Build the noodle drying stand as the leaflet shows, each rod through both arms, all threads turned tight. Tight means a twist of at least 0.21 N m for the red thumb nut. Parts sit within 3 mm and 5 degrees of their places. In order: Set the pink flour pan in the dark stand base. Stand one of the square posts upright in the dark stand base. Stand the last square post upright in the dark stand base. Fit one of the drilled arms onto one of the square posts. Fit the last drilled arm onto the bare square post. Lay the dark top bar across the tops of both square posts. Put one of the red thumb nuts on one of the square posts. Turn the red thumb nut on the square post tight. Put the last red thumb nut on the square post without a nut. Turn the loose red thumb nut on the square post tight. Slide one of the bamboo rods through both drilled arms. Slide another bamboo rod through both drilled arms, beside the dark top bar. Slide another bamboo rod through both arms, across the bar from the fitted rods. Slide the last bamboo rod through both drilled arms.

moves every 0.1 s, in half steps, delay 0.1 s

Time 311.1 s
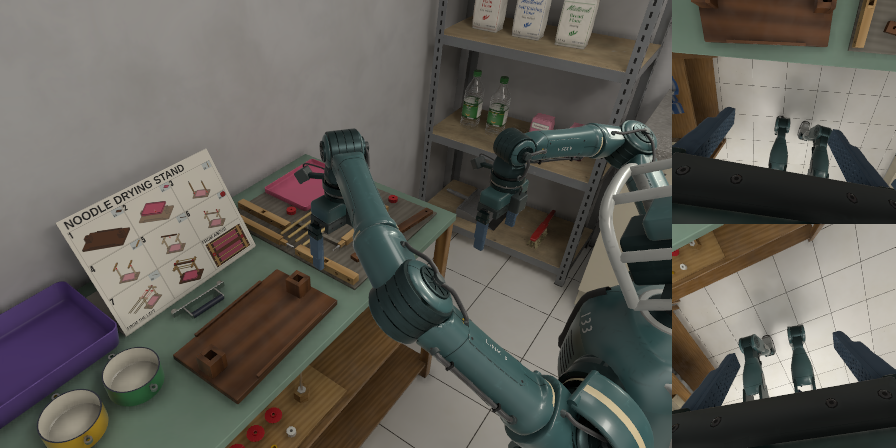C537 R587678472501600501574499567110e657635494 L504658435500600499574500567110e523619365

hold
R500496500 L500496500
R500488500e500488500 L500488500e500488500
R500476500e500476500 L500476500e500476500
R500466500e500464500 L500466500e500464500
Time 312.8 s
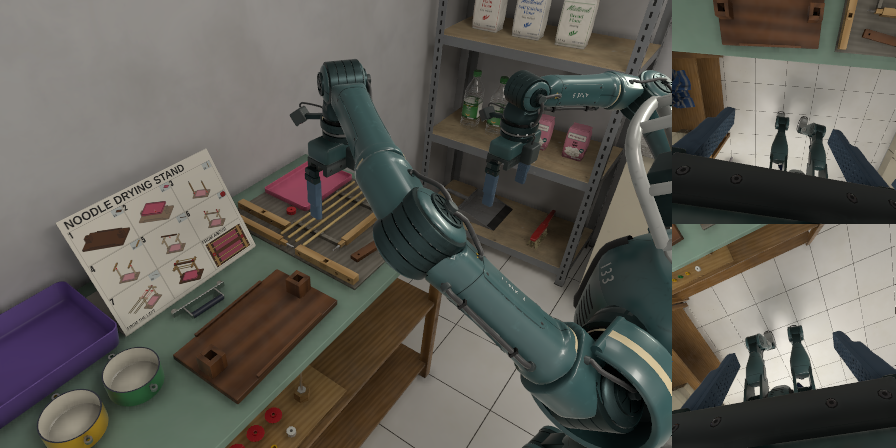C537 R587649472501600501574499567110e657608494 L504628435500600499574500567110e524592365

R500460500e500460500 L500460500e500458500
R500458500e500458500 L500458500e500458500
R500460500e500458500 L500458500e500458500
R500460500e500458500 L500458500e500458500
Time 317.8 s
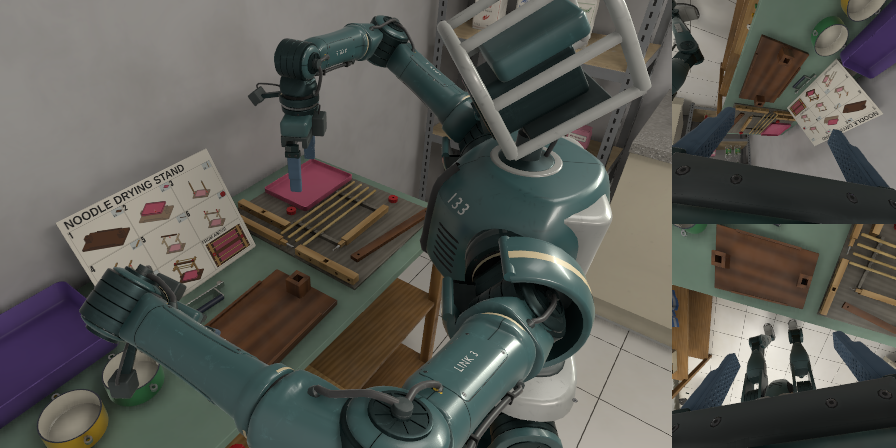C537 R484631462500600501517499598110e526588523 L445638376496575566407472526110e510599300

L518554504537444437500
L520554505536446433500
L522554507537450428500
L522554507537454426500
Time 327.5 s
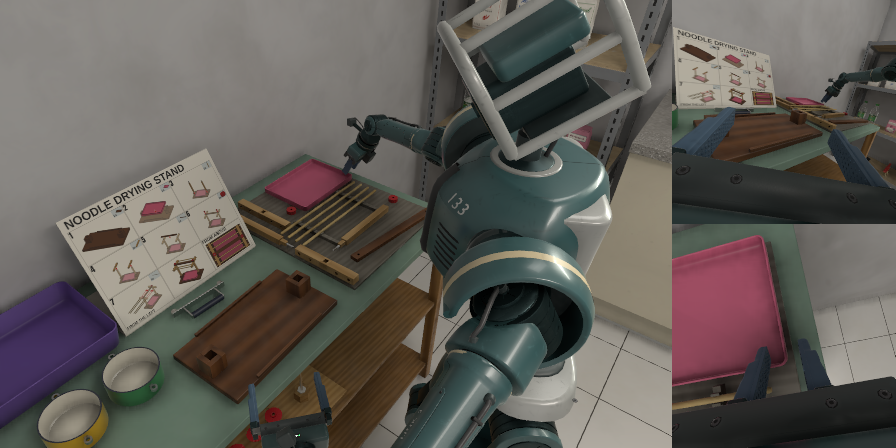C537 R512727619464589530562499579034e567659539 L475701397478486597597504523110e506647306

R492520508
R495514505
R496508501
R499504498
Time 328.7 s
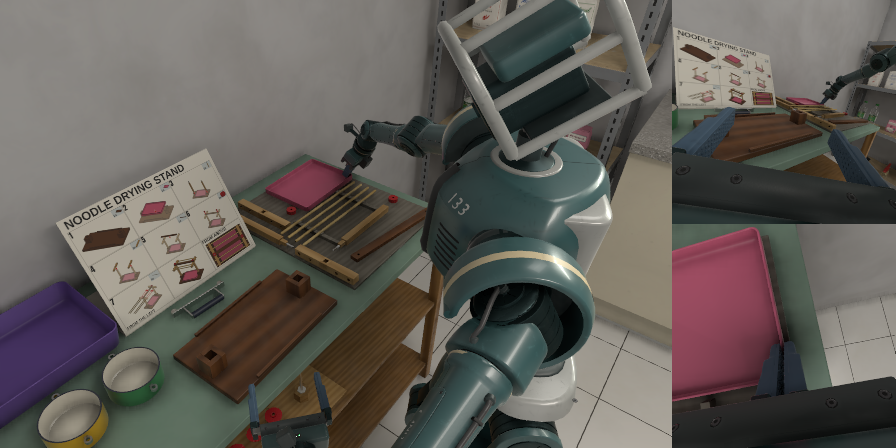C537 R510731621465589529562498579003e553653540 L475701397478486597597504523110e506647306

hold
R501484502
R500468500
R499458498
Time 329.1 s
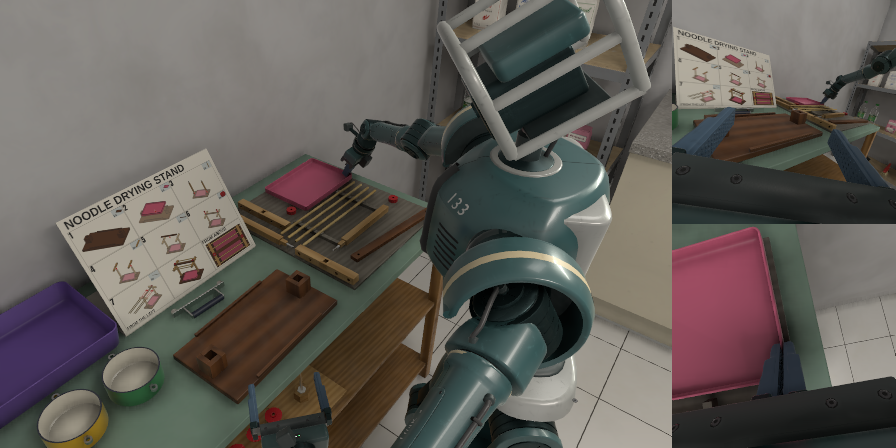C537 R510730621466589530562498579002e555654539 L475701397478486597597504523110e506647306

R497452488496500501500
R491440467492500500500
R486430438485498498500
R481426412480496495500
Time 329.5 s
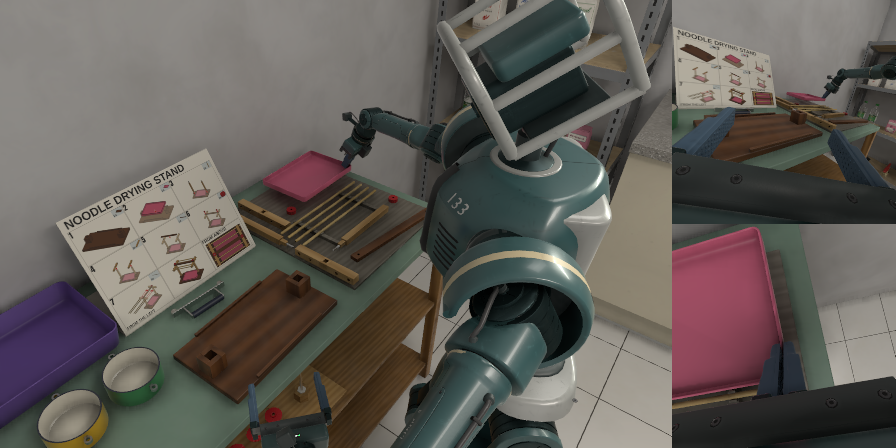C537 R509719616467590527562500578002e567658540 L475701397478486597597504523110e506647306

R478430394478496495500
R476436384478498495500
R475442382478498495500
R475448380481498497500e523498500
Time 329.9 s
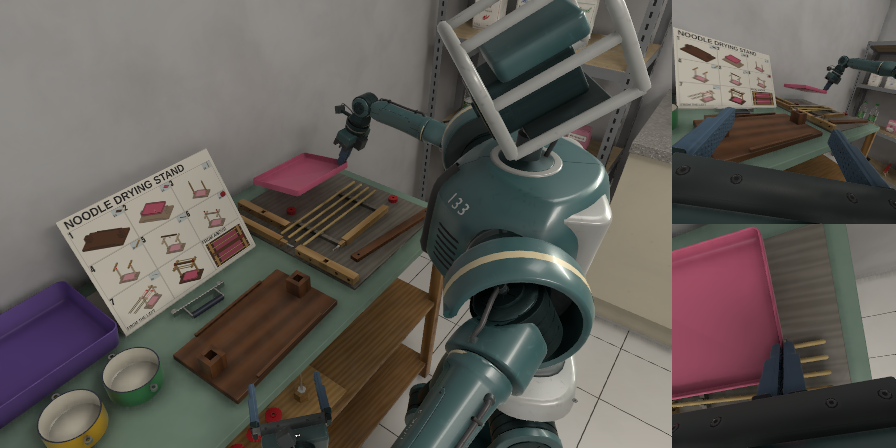C537 R505705595470595513561508579002e579657541 L475701397478486597597504523110e506647306

R476454378483498498500
R476458376483498498500
R476462376485498498500
R476468376487498499500
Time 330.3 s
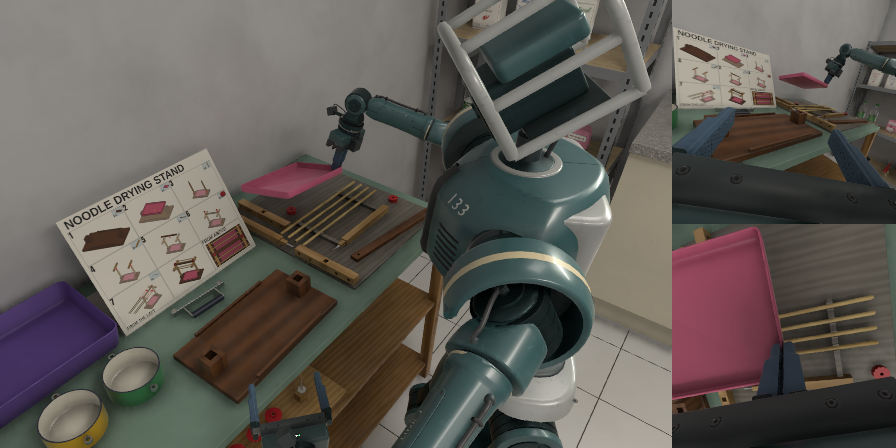C537 R500696570473596502561516578002e583658540 L475701397478486597597504523110e506647306

R476474376490498501500
R476478376
R476484376
R474488377
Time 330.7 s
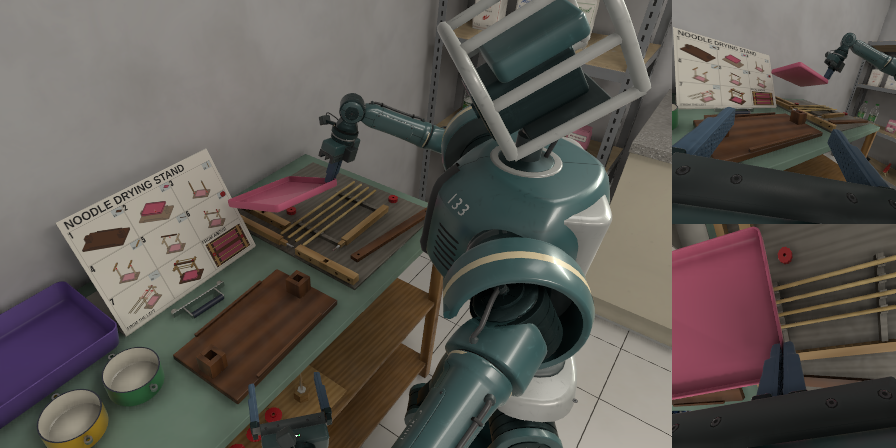C537 R496691544474596498561519577002e582661539 L475701397478486597597504523110e506647306

R476494376501500504500
R476500378505500505500
R478508378507498504500
R479514379510498506500
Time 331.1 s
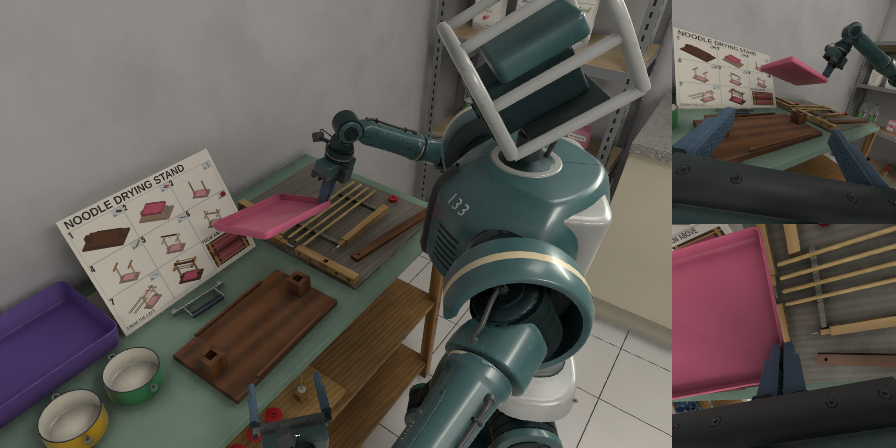C537 R491690518472596501560517578002e575665536 L475701397478486597597504523110e506647306

R479520381512500507500e441528472
R482526385514500507500e438532462
R483536389516500506500e438542446
R486546390519500508500e443550432
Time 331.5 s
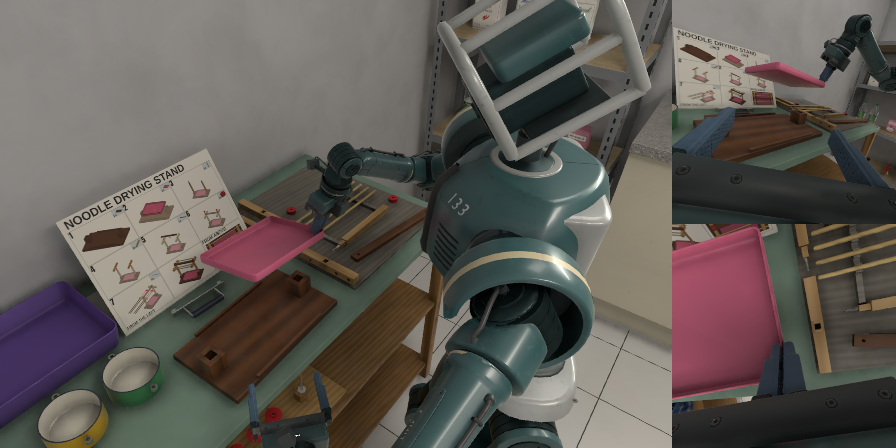C537 R488695493468594511560511579002e562672529 L475701397478486597597504523110e506647306

R487552396520500507500e451546430
R491558409520500507500
R492558432519500508500
R496552462512500505500
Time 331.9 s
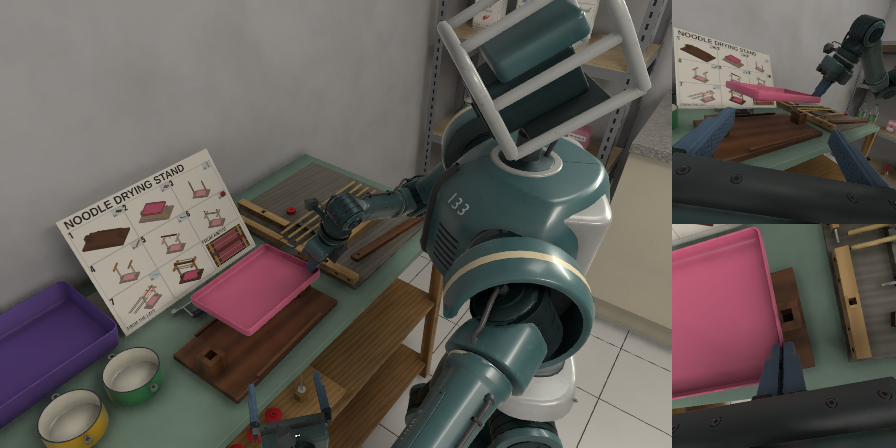C537 R485706473464590526560501580002e551682515 L475701397478486597597504523110e506647306

R498538486505498503500
R499520498
R500506500
hold
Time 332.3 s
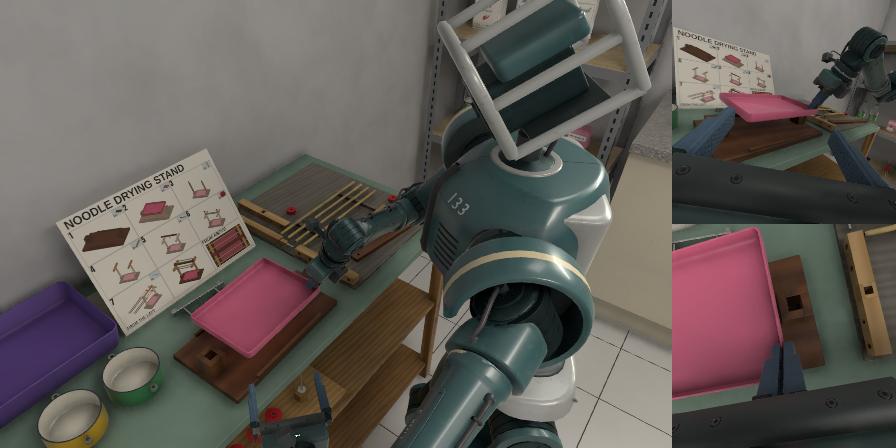C537 R485713470462588529559499581002e552684510 L475701397478486597597504523110e506647306

hold
R498518501
R496536499499500502500
R498546499
R500544500
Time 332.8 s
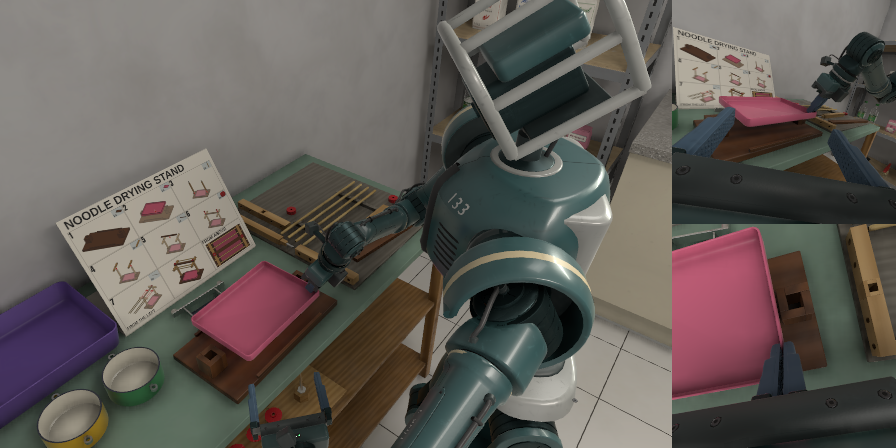C537 R485716470462588529559499581002e553685510 L475701397478486597597504523110e506647306

R500536500498500501500
R500526500
R500512500
R500504500
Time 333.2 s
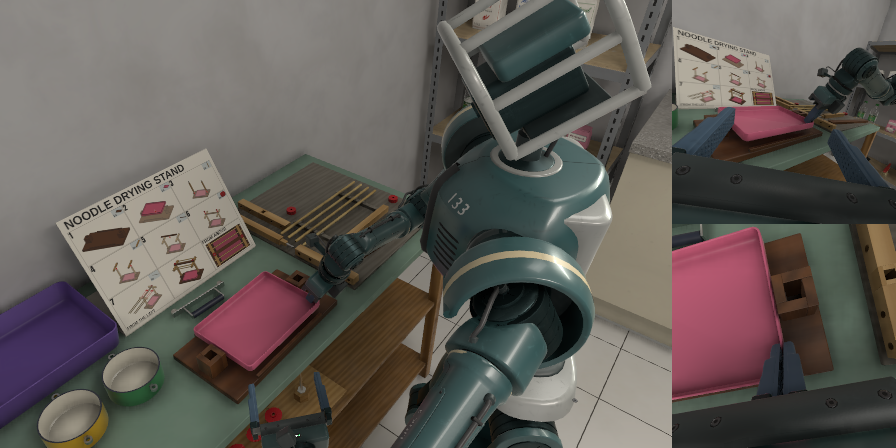C537 R485724470462588528559500581002e556686510 L475701397478486597597504523110e506647306

hold
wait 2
R499500498
R498504499
R498508501
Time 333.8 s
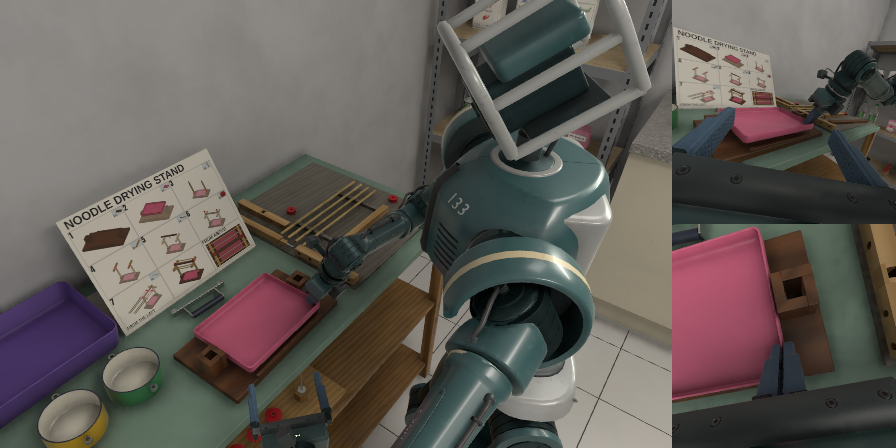C537 R485725469462588528559500581002e556686510 L475701397478486597597504523110e506647306

R500510500e499498504
R502512499
R500512500
R500510500
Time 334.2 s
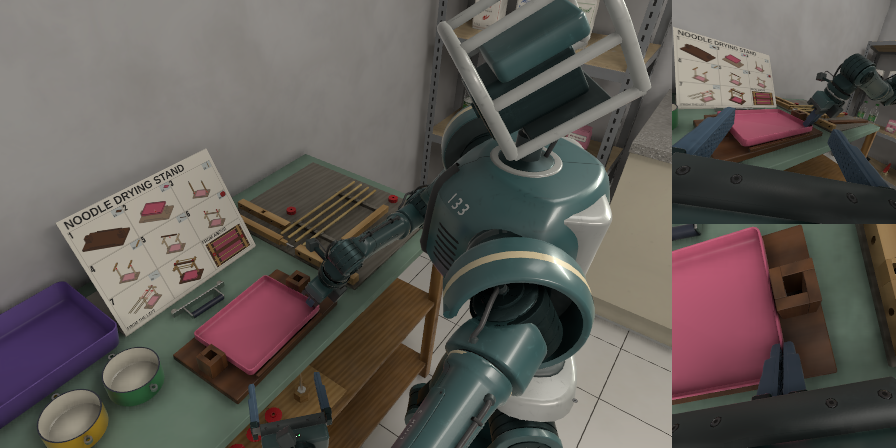C537 R485727469462588528559500581002e556686510 L475701397478486597597504523110e506647306

R500506500
hold
hold
R500500500500500500518
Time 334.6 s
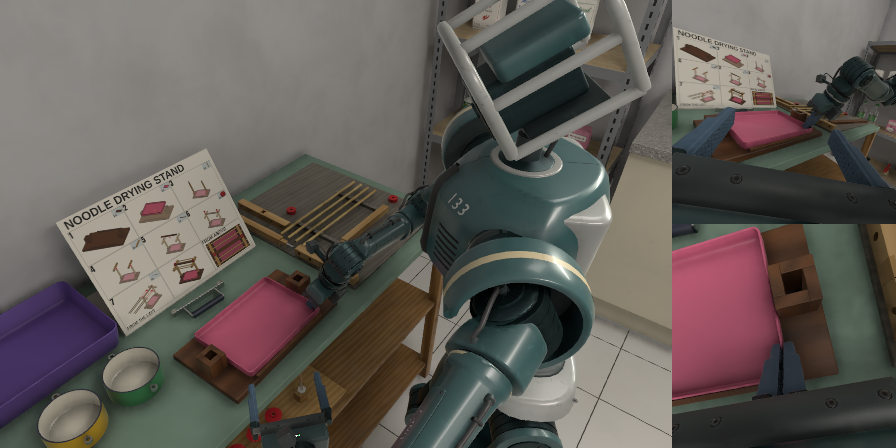C537 R485729470462588528559500581002e556686510 L475701397478486597597504523110e506647306

hold
hold
hold
hold
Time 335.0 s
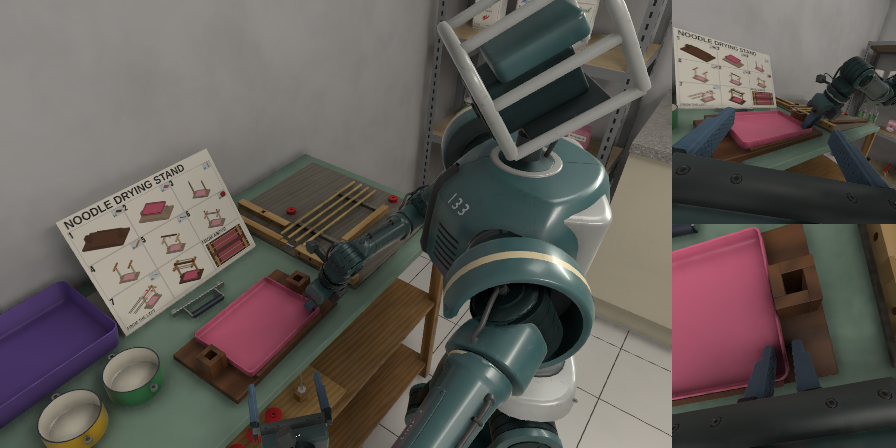C537 R485729470462588528559500581020e556686510 L475701397478486597597504523110e506647306

hold
R501470502500500500520
R498438507499500502500
R489422528495498505500
R481428555494498508500
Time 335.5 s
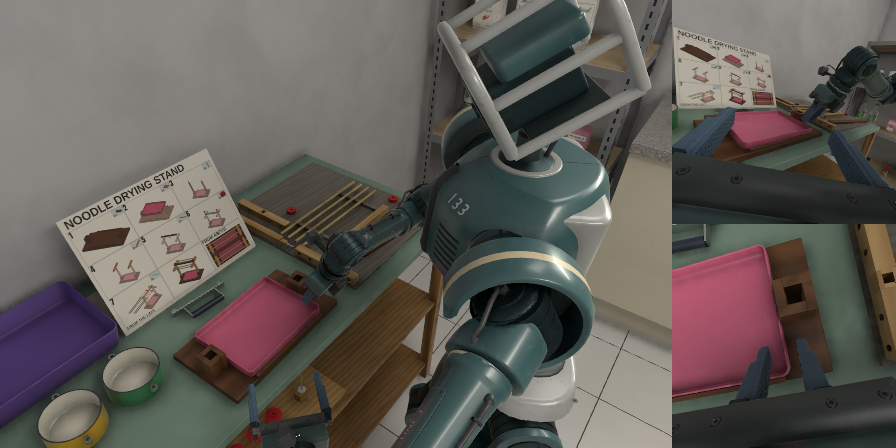C537 R484720470461588527559502581035e555686511 L475701397478486597597504523110e506647306

R472440584494498508500e513456565
R465454602493498506500e519448572
R460468614495500503500e522446567
R457480619496500501500
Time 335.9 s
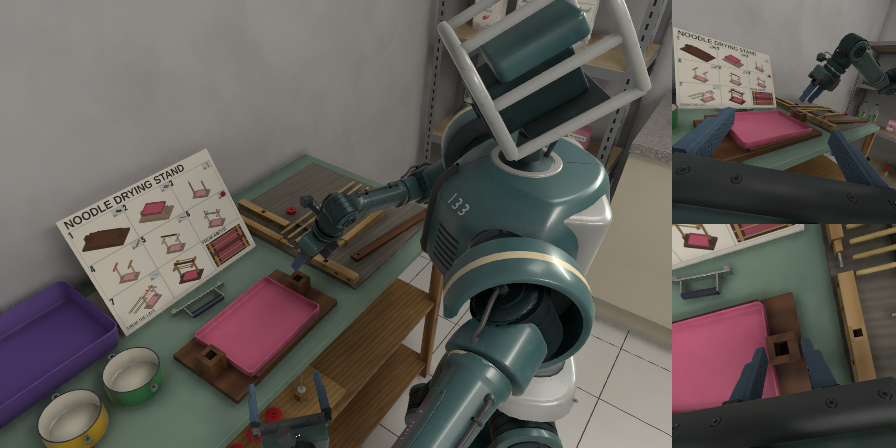C537 R478709489456587522558508581040e557677523 L475701397478486597597504523110e506647306

R455492621499502498500
R453502620500502494500
R450510618504504491500
R452516618505504488500
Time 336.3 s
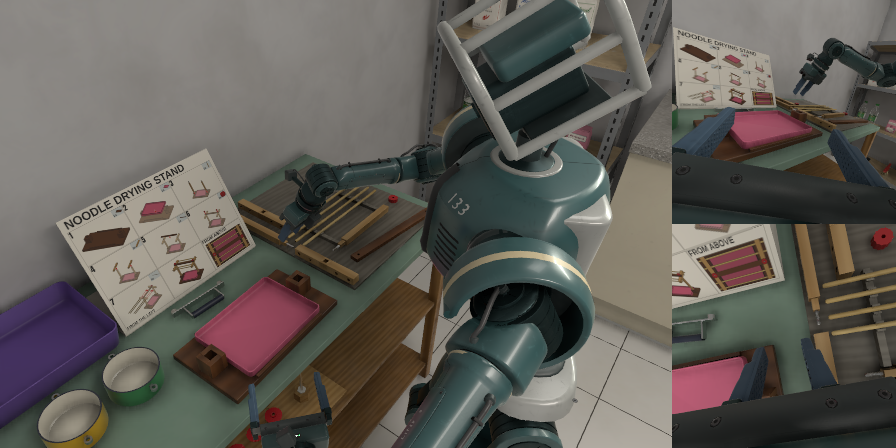C537 R468708514459589522559507581040e559668532 L475701397478486597597504523110e506647306

R452528610505504488500
R454536595506504490500
R465542563
R476540535
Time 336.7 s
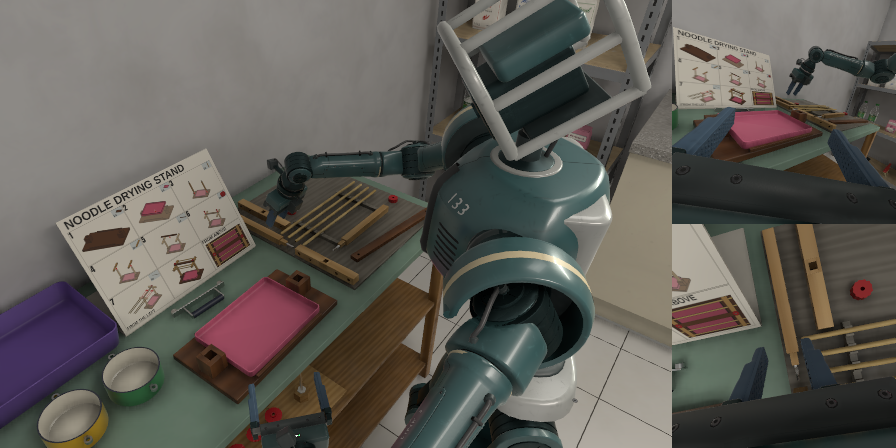C537 R458714536467591526562499579040e552666531 L475701397478486597597504523110e506647306

R489528513502500499500
hold
hold
hold
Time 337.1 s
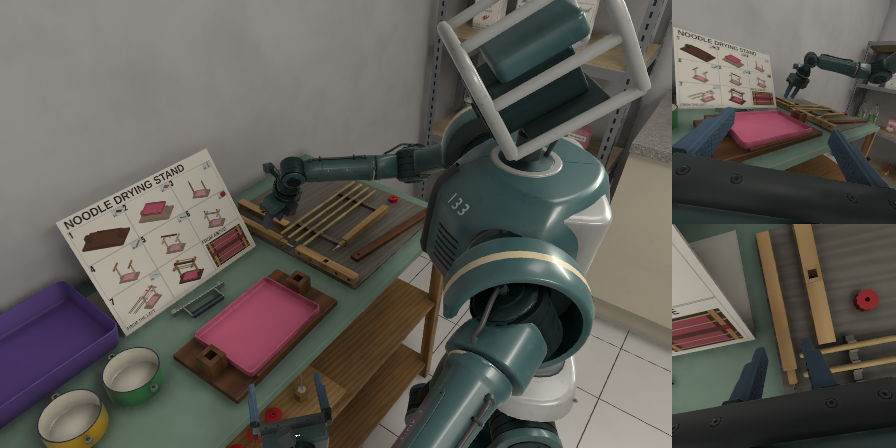C537 R456718538467591527561499579040e549667529 L475701397478486597597504523110e506647306

hold
hold
R493518504
R486536510
R485544512
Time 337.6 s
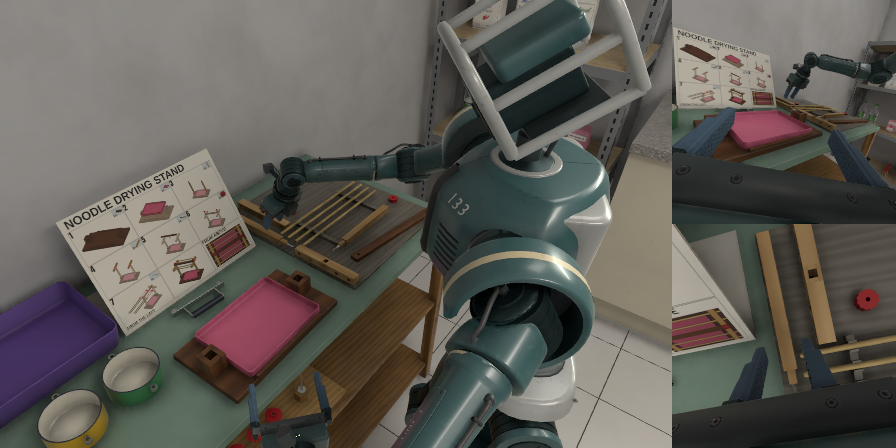C537 R456720539467590527561498579040e549667529 L475701397478486597597504523110e506647306

R485538512
R488532509
R491528506
R493520506
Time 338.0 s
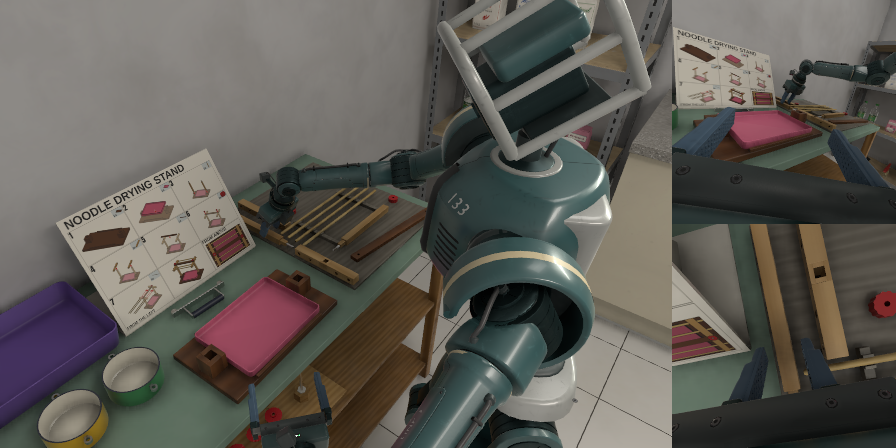C537 R453728541467591527561498579040e545669526 L475701397478486597597504523110e506647306

R495512503
R496506501
hold
R500500500
